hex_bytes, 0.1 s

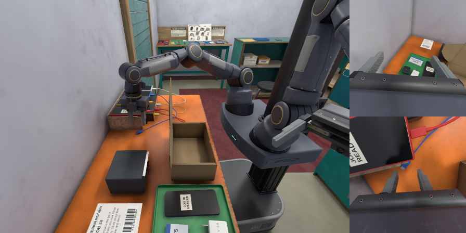R -171 419 592, 0 100 -3, 99 -1 -15, 44. L 223 210 180, -86 33 -38, -38 5 92, 110. Base. Camera 487, -1 55 83, 100 1 0

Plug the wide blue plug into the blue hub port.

81182184080781F7FE76D800800800800800800000800800800
